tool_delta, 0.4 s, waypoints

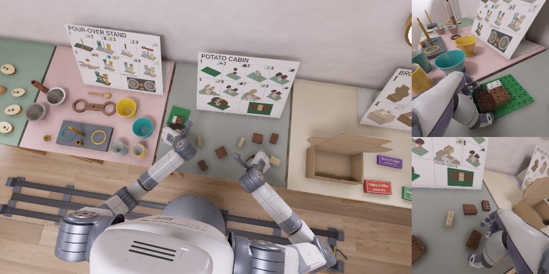R 206 1036 180, -15 98 15, 75 1 66, 45, tips 15 6 124, 15 88 125, 6 44 74, -10 40 66, -22 39 59. L -147 1083 339, 16 87 47, 95 0 -32, 35, tips 19 -13 124, 17 -80 125, 7 -45 63, -10 -43 56, -22 -41 52. Base. Camera 1904, 0 96 27, 100 0 0

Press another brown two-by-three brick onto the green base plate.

R494504507497496506501t499499500i500500500m500500499r500500499l501500500 L526497450499500502505t496504500i499496500m500502511r500502508l501502506 B500500500
